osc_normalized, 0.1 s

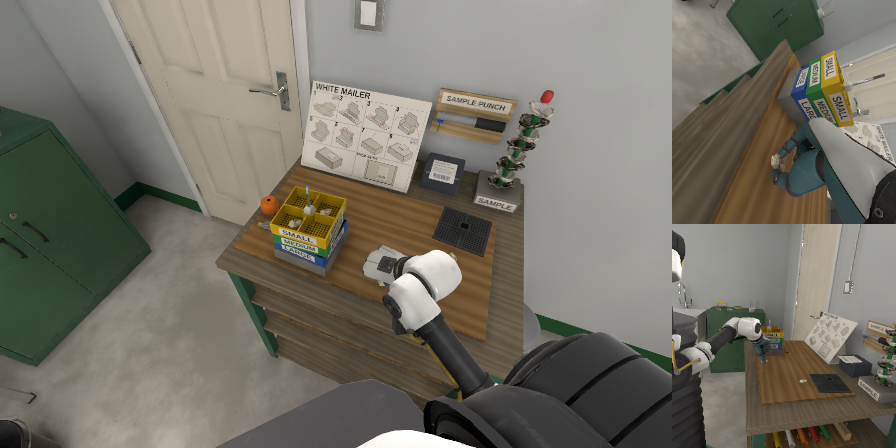R 360 -291 57, 21 -32 -92, 81 58 -1, 9, tips 15 28 124, 16 62 126, 6 44 69, -10 40 61, -21 40 55. Base. Head -24 49. Camera 60 -36 694, 60 -26 -76, -41 -91 0

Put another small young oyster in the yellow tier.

[0.078, 0.025, 0.119, 0.020, -0.022, 0.139, 1.00, 0.000, 0.000, 0.000, 0.000, 0.000, 0.000, 0.000, 0.000, 0.000, 0.000, 0.000, 0.000, 0.000, 0.000, 0.000, 0.000, 0.000, 0.000, 0.000, 0.000]
